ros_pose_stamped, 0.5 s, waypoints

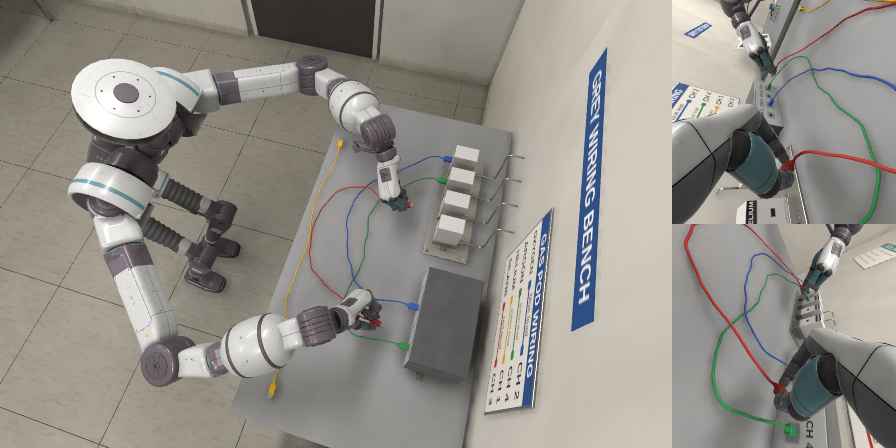R 916 -289 83, 55 -8 -83, 18 98 3, 2, tips 21 42 153, 24 73 155, 9 56 79. L 915 97 104, 54 7 -84, -17 98 -2, 3, tips 21 -41 153, 24 -72 155, 9 -56 79. Base. Camera 927 -596 1321, -15 41 -90, 96 29 -2
right_pose: {position: {x: 0.9156, y: -0.2887, z: 0.0832}, orientation: {x: 0.089, y: 0.952, z: -0.013, w: 0.292}}
right_gripper: {position: 0.0023}
right_thumb: {thumb_x: 0.0211, thumb_y: 0.0418, thumb_z: 0.1529}
right_index: {index_x: 0.0239, index_y: 0.0735, index_z: 0.1547}
right_middle: {middle_x: 0.0090, middle_y: 0.0555, middle_z: 0.0788}
left_pose: {position: {x: 0.9146, y: 0.0967, z: 0.1040}, orientation: {x: -0.086, y: 0.954, z: 0.013, w: 0.286}}
left_gripper: {position: 0.0029}
left_thumb: {thumb_x: 0.0210, thumb_y: -0.0407, thumb_z: 0.1526}
left_index: {index_x: 0.0241, index_y: -0.0725, index_z: 0.1548}
left_middle: {middle_x: 0.0086, middle_y: -0.0555, middle_z: 0.0789}
base: {forward: 0.0000, left: 0.0000, turn_left: 0.000}

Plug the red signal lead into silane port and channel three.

right_pose: {position: {x: 0.9721, y: -0.2690, z: 0.0666}, orientation: {x: 0.009, y: 0.955, z: 0.011, w: 0.296}}
right_gripper: {position: 0.0000}
right_thumb: {thumb_x: 0.0227, thumb_y: 0.0544, thumb_z: 0.1496}
right_index: {index_x: 0.0260, index_y: 0.0604, index_z: 0.1506}
right_middle: {middle_x: 0.0090, middle_y: 0.0556, middle_z: 0.0787}
left_pose: {position: {x: 0.9722, y: 0.0526, z: 0.0892}, orientation: {x: -0.006, y: 0.957, z: -0.013, w: 0.290}}
left_gripper: {position: 0.0000}
left_thumb: {thumb_x: 0.0231, thumb_y: -0.0532, thumb_z: 0.1489}
left_index: {index_x: 0.0261, index_y: -0.0596, index_z: 0.1506}
left_middle: {middle_x: 0.0086, middle_y: -0.0556, middle_z: 0.0789}
